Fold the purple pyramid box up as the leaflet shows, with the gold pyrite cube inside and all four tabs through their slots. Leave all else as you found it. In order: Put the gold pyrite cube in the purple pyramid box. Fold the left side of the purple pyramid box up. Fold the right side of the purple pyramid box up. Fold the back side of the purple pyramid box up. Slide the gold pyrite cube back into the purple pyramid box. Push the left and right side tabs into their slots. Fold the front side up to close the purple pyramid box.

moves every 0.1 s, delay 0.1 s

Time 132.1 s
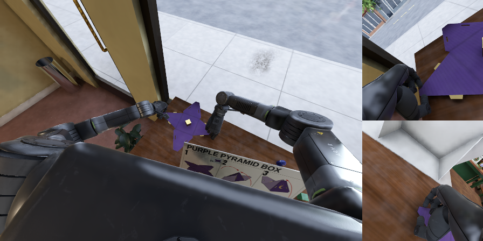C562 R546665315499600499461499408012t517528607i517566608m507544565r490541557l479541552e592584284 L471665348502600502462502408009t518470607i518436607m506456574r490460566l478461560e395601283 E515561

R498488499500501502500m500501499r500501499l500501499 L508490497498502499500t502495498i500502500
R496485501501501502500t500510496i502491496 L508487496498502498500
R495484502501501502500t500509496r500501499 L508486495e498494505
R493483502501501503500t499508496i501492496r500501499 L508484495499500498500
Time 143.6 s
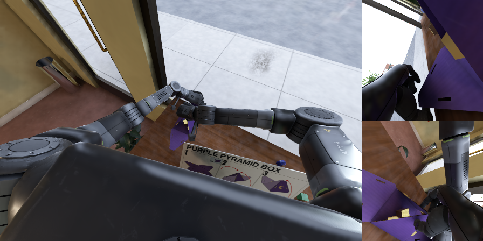C562 R506643330516593534410500543016t515525624i515569626m506543574r490540566l478539559e594580285 L529664369541585534414525544029t517483607i516423608m506456574r490460566l479461560e446605307 E515561

L497473492485501502500e494486512
Rt500503500i500498500m500500499 L496473490483500503500e495487511
Rm500500498r500501498l501500498 L495475488483500503500t500501500e495489509
Rt500504499m500500497 L494475485483500503500
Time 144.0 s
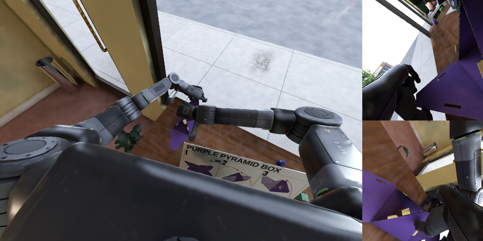C562 R506643329516593534410500543016t515525624i515569626m506543574r490540566l478539559e594580285 L528654365540591514414532539029t515483607i516423608m506456574r490460566l479461560e443601311 E515561

Rt500503500r500501498 L493479483482500503500
Rt500502500 L492483481482500503500
Ri500499500 L491488479482500503500
L491493478483500503500t501500500
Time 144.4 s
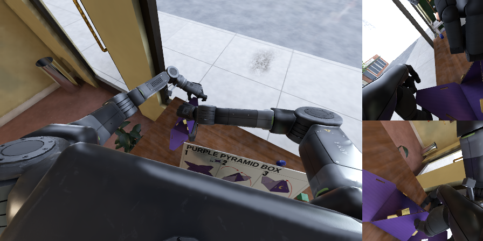C562 R506643329516593534410500544015t515526625i515568625m506543571r491541564l479539557e594580285 L525645357536593490412537529030t515484607i516423608m506456574r490460566l479461560e440598313 E515561

Rm500500501l500500501 L492497478483500502500
Rt500501500r500500501 L492500480483499502500
Rt500502500i500499500 L492503482484499503500t501499500
R500499499 L494505484484499504500
